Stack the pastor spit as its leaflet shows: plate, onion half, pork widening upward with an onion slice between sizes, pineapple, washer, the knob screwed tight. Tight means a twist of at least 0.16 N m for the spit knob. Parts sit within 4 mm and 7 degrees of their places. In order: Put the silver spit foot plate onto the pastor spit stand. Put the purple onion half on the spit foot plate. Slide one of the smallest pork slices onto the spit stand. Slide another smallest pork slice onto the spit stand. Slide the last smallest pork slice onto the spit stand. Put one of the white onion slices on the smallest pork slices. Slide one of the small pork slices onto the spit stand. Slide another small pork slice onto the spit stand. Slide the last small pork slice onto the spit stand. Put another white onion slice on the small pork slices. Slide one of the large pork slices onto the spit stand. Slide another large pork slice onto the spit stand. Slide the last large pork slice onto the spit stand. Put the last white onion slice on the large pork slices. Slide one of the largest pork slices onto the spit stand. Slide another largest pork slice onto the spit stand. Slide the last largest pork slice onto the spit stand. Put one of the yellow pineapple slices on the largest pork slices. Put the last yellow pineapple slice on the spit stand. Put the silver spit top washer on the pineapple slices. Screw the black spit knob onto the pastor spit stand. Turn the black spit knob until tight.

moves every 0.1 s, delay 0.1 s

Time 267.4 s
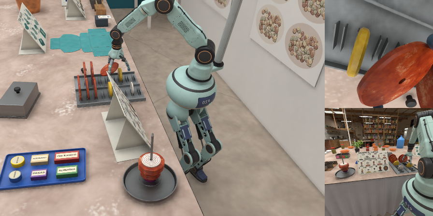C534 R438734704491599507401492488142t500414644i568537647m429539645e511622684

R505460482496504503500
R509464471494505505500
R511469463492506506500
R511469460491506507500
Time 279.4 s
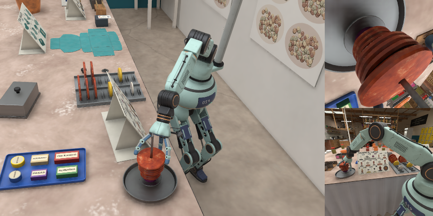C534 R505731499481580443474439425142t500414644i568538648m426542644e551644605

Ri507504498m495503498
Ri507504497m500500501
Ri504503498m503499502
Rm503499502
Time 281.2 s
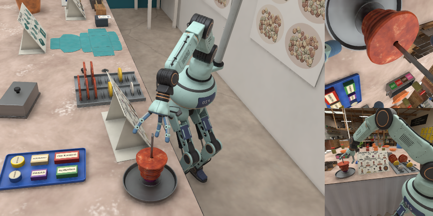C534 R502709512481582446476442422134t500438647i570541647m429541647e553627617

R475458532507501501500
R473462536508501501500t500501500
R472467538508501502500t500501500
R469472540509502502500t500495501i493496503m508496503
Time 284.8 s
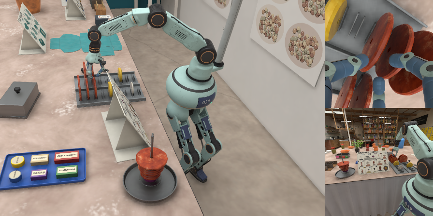C534 R412724658490599497404489473033t500475647i521512647m479512646e501635666

R500524499501501500500
R500526499
R499520499
R500512500
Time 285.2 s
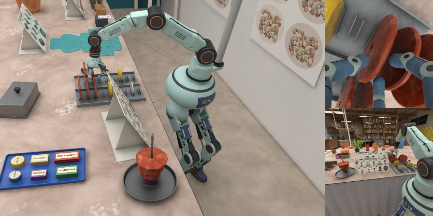C534 R412733657490599498404490474033t500475647i521512647m479512646e498639665

hold
hold
hold
Rt500505500i496497500m504498500
hold
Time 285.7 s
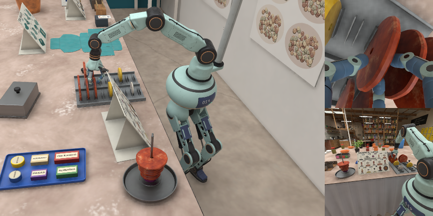C534 R412735657490599498404490473033t500476647i521512647m479512646e498639665

Rt500505500i496497500m504498500
Rt500505500i495498500m504497500
Rt500505500i495498500m504497500
Rt500505500i495498500m504497500
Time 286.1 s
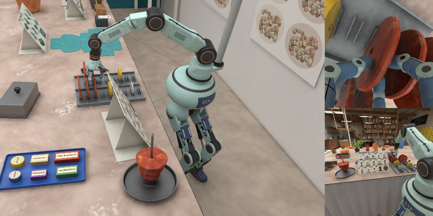C534 R412735657490599498404490473022t500482647i517509647m483510647e498639665

Rt500500499i495497500m505497500
Rt500499500i500499500m505497500
Rm506497499
Rm506497499
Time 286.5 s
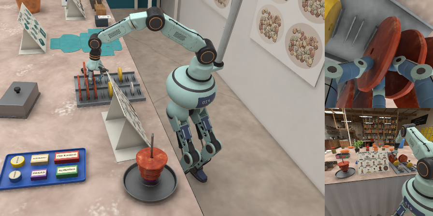C534 R412735657490599498404490473015t500482647i513508647m488507647e498639665

Rm506496499
hold
Rm505496499
Rt500505498i495497498m504497497
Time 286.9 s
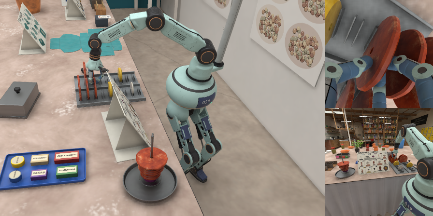C534 R412735657490599498404490473013t500482647i514508647m492506648e498639665

Rt500508496i491495495m508494494
Rt500511495i488493494m511492492
R500498500i492495495m509492493
R500488500i495496497
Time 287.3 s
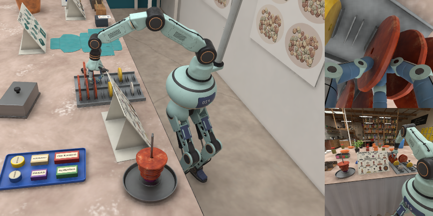C534 R412735657490599498404490473006t500484646i508505645m495505646e498639665

R500476500499500500500
R501462500
R500451498
R501444492499503502500
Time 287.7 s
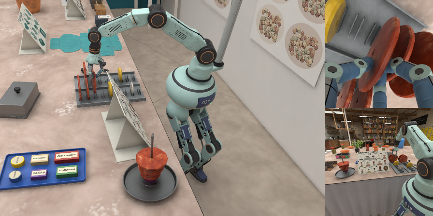C534 R412723657490599497404489473006t500484646i508505644m495505645e501636666

R503443484497505505500i493496496m507493495
R506448472494507508500
R509454462492508510500
R512461454492506513500
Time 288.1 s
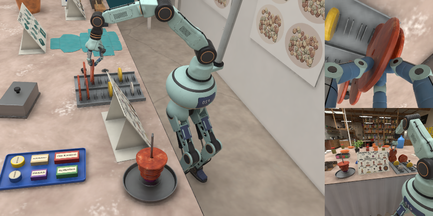C534 R413699648480598492404479483005t500484646i508505644m495505645e509626664

R514468451493503515500
R518472448493500516500
R521476448494497515500
R524480447494495515500
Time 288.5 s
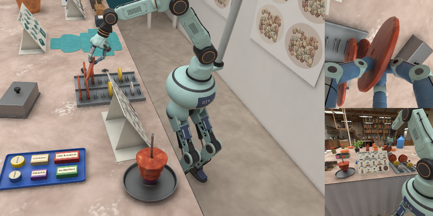C534 R419685625458589483411456489005t500484646i508505644m495505646e526614658

R527484447495493515500
R529488448496491515500
R531492449496490514500
R532495449495490514500
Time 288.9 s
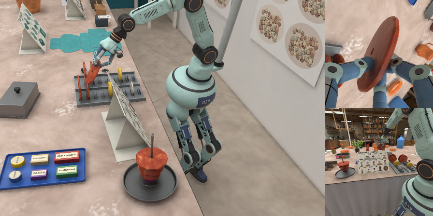C534 R430679601442576472425436483005t500484646i508505644m495505646e542608653

R533496449495489513500
R535497449495489513500
R535498449494489513500
R535499449493489512500
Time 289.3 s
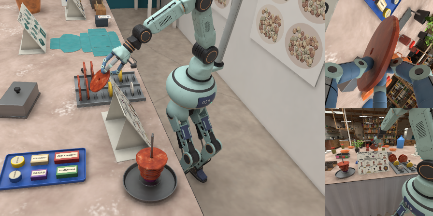C534 R446677575433559455445420477006t500484646i508505644m495505646e554605649

R535499450493489512500m506493496
R536500449492489512500
R537501449491489511500
R537501451491490510500
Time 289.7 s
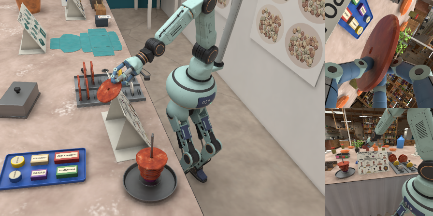C534 R461676553432541439464409480006t500484646i508505644m495505646e558607643

R538503452490490510500
R537505455490489510500
R537507455490489510500
R539510455489489510500m509493493
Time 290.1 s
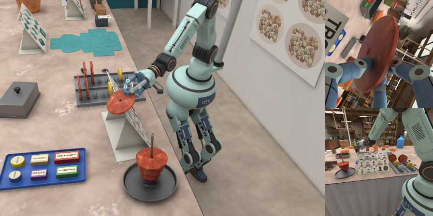C534 R477678532438521425481403489006t500484646i507506644m495505646e559612634

R540512457489489510500
R540514459489489510500
R540516459490489510500
R536514464491489509500
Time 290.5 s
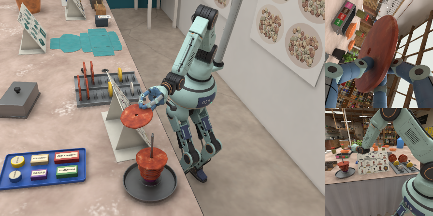C534 R493682515447502415495400500005t500484646i507505644m495505646e559620623

R531512469491491508500
R523508477493493506500
R516505484495495504500
R507502493
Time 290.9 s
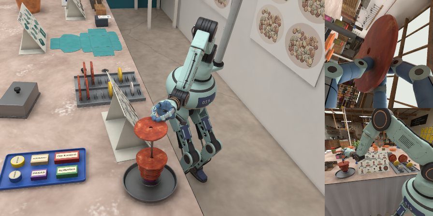C534 R506686502458488410505401511005t500484646i507505644m495505646e559631612

R502501498
R500500500
hold
R500500500499499501500
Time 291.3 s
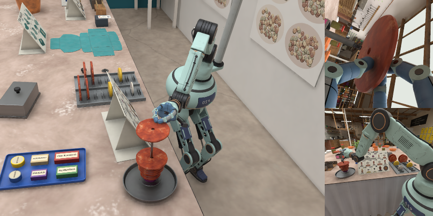C534 R507687500459486410505401513005t500484646i507505644m495505646e559633611

R500502500498499501500
R499505500497500501500
R500506500496500502500
R500506500496500502500
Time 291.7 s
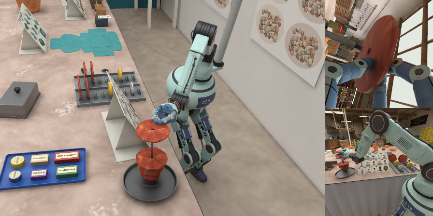C534 R507688500460482410507402516005t500484646i507505644m495505646e558635609

R500506500496500502500
R500505501496500502500
R500505501
R500505500
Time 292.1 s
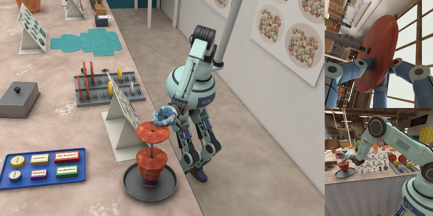C534 R507691501460477411510403521005t500484646i507505644m495505646e558639607

R500505500
R500506500
R500506500
R500505500
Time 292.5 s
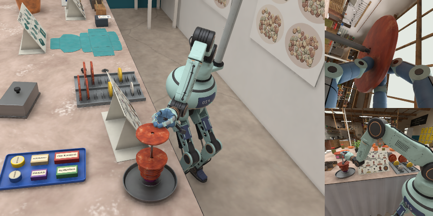C534 R507693501460477411510403521005t500484646i507505644m495505646e557640606

R500505500
R500505500
hold
hold
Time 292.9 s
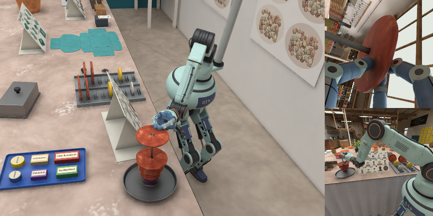C534 R507695501460477411510403521005t500484646i507505644m495505646e557642605

R500510501502500499500
R500521501504500498500
R500528500506500497500
R500530500506500497500
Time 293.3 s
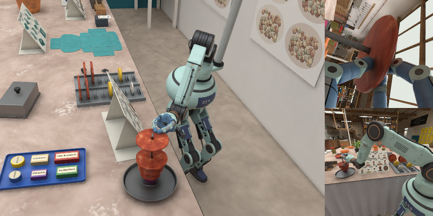C534 R507703501460483410507401515005t500484646i507505644m495505646e556645603

R500525501505500497500
R500518500504500498500
R500509500
hold
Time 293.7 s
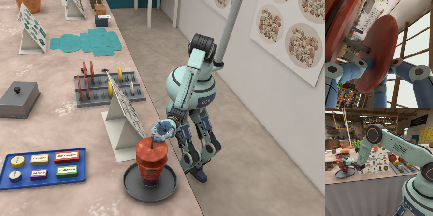C534 R507712501459490409504401510005t500484646i507505644m495505646e556647602

hold
R500502500507500497500m508493494
R501504500514500494500t500505497i499498498m502496496
R501503501517500493500t500497499i507503501m492502500
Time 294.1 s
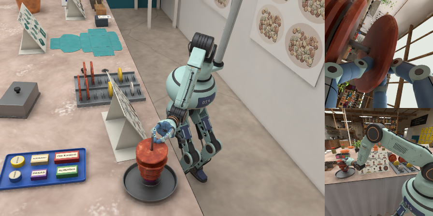C534 R507713500459501409499400499006t500484646i507505644m495505645e557643604

R501504503517500493500t500492500i513506502m485507501
R502503505517500492500t500492501i514507503m484508502
R503502506517500492500t500494501i509505502
R503501507516500493500m495502501
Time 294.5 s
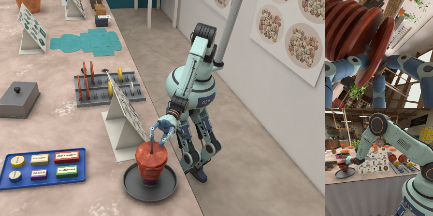C534 R507715502461525411489403478030t500475647i519511646m481511646e558636608

R504501510515500494500i501500500
R506500514509500496500t500501499
R508499519
R509500522501500500500t500502499
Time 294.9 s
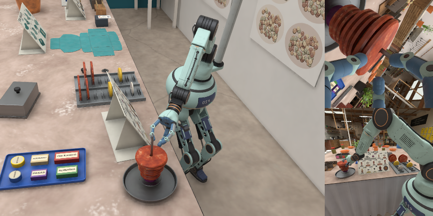C534 R510716507463542417482409462035t500474647i521512647m478512647e560629614

R508499524
R499492526504501500500t500501500
R487485529508503499500
R480479535510505499500
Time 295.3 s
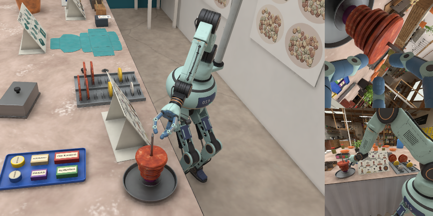C534 R511714519462545419482411458034t500475646i521512647m478512647e563623619

R478477538510506499500
R477476541510507499500
R476476542510507499500
R475477542509507499500
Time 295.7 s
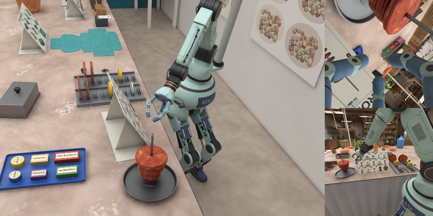C534 R502704537456557430476418448033t500475646i521512647m478512647e564612633

R474478543508508499500
R472478546508509499500
R469479549509509498500
R466480549509510498500
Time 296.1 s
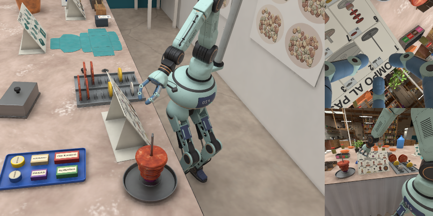C534 R489694559450567445467427441033t500475646i521512647m478512647e568603648

R464481547508510497500
R462483546508511497500
R461484545508511497500
R459484543508511496500
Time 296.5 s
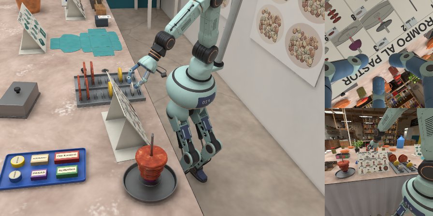C534 R476687578447574459456434439033t500475646i521512647m478512647e568601654

R457486541507512495500
R456488540507512495500
R455489540507511495500
R455492539506511494500
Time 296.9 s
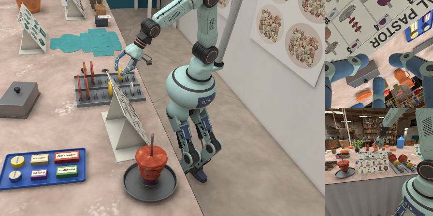C534 R456681599448582477439446442033t500475646i521512647m478512647e559602655

R454495539505512493500
R454499539505511492500
R455504539505510492500
R456510539504510491500
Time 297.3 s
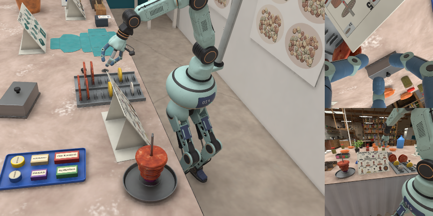C534 R439680615455589490426457449033t500475646i521512647m478512647e548605654

R457516537503510490500
R459524536503509490500
R463531535502508490500
R467537532501507489500
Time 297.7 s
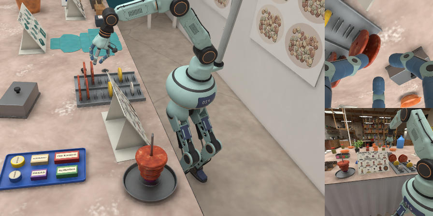C534 R420691634471596500412474460033t500475646i521512647m478512647e521618656

R470543530500506489500
R473546527499505491500
R476548525498505492500
R478544523498505494500
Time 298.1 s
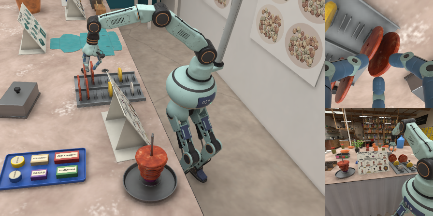C534 R408711647487599500406487468033t500475646i521512647m478512647e501636661

R481537520498504497500
R486527515498503499500
R490517511498503500500
R494509506
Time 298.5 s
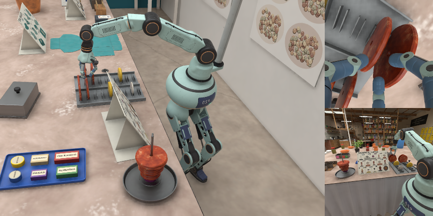C534 R402723654490600497404490473033t500475646i521512647m478512647e493648665

hold
hold
hold
R500512500
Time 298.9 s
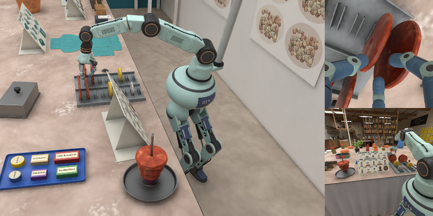C534 R401724654490599497404490473033t500475646i521512647m478512647e493648666

R500524500
R500526500
R500520500
R500511500
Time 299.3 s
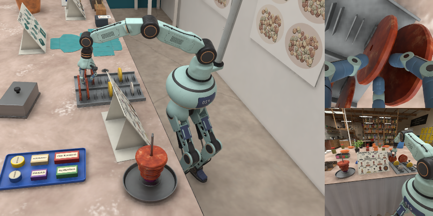C534 R401734654490599497404490473033t500475646i521512647m478512647e491651665

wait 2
R500500500
Rt500504500i495498500m505497500
hold
Rt500504500i495498500m505497500
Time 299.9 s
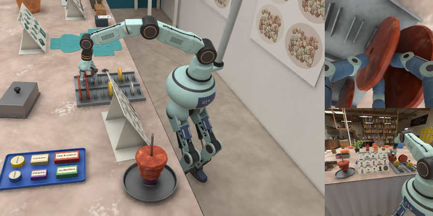C534 R401735654490599497404490473029t500477646i519511647m480511647e491652665

Rt500504500i495497500m505497500
Rt500504500i496497500m505497500
Rt500504500i495497500m505497499
Rt500504500i495497500m506497499
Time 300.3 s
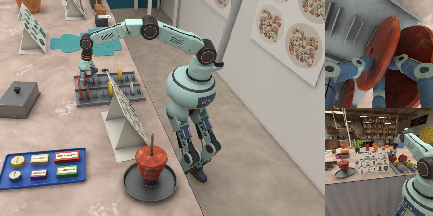C534 R401735654490599497404490473017t500482646i514508647m486508647e491652665

Rt500499500i495497500
Ri500500499m505497500
Rm505497499
Rm505497500
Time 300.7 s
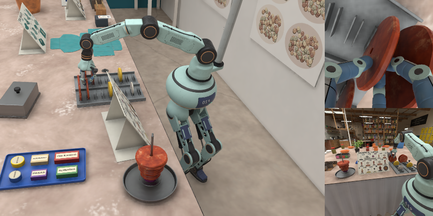C534 R401735654490599497404490473013t500481647i511507647m491506647e491652665

Ri501500500m505496499
Rt500504498i496497498m504497497
Rt500508497i492495496m507495494
R500499499t500510496i489494494m510493492
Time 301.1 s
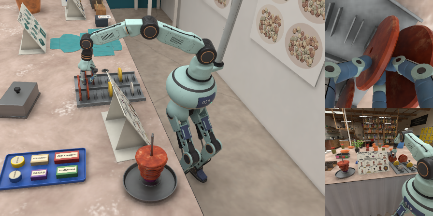C534 R401735654490599497404490473009t500481646i510506645m494505647e491652665

R501489500i492495496m509493494
R501477500i492495496
R501464500
R501452498
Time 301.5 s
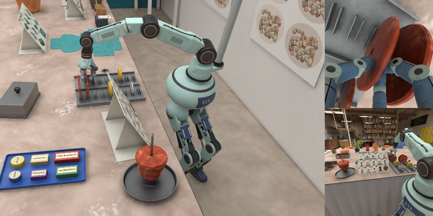C534 R401730654490599497404490473006t500483646i508505645m495504646e492650665

R504446491500499502500
R508444482500498503500
R513451471500496506500
R517460461499495509500
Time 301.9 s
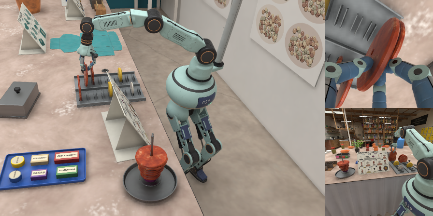C534 R403707650487599497405487472005t500483646i507504645m495504646e497641664

R522467455498495510500
R524471451497495512500
R526475450496495514500
R528478450494494514500
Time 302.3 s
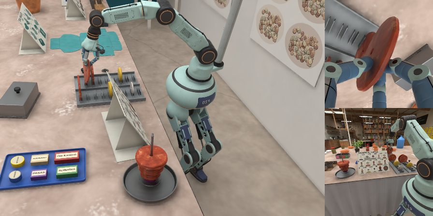C534 R411692631472596493411471465005t500483646i507504645m495504646e513625656

R529481450493494514500
R529483450493494515500
R530486449492494515500m508495495
R532488449491494515500
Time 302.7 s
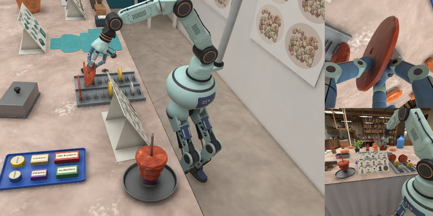C534 R422684608452586482423449462005t500483646i507504645m495504646e532613651

R532490450490493514500
R533492450489493514500
R534494450488493514500
R535495451488492513500
